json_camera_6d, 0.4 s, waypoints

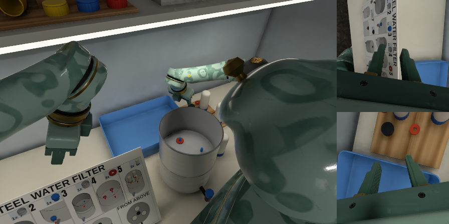R 79 -57 965, 24 37 90, 82 42 -39, 44. L -231 83 413, -45 67 59, -26 -73 63, 28. Base. Camera 784, 3 -72 -69
{"right": {"position": [0.079, -0.057, 0.965], "rotation": [0.522, -0.828, 0.205, 0.819, 0.419, -0.393], "gripper": 0.044}, "left": {"position": [-0.231, 0.083, 0.413], "rotation": [-0.855, -0.125, -0.504, -0.262, -0.734, 0.626], "gripper": 0.028}, "base": [0.000, 0.000, 0.000]}

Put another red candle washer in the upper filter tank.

{"right": {"position": [0.188, -0.014, 1.057], "rotation": [0.523, -0.825, 0.213, 0.820, 0.418, -0.392], "gripper": 0.044}, "left": {"position": [-0.230, 0.082, 0.413], "rotation": [-0.854, -0.126, -0.505, -0.262, -0.734, 0.627], "gripper": 0.028}, "base": [0.000, 0.000, 0.000]}
